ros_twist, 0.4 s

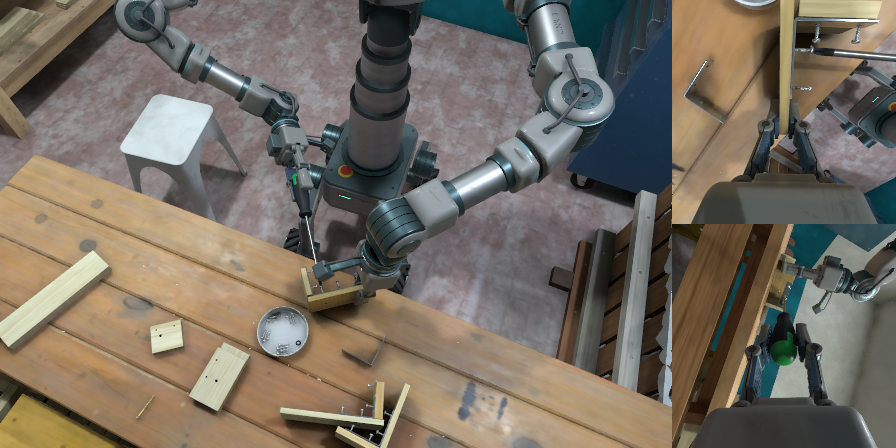R 463 -41 794, 83 56 -1, -22 35 91, 30. L 628 136 778, 10 -15 -98, -84 -55 0, 8. Base. Camera 962 191 1574, -49 -15 -86, -33 94 2

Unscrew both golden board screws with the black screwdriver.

right_twist: {linear: {x: -0.014, y: -0.009, z: 0.006}, angular: {x: 1.08, y: 0.72, z: 0.00}}
right_gripper: {position: 0.000}
left_twist: {linear: {x: 0.000, y: 0.000, z: 0.000}, angular: {x: 0.00, y: 0.00, z: 0.00}}
left_gripper: {position: 0.000}
cmd_vel: {linear: {x: 0.000, y: 0.000}, angular: {z: 0.000}}
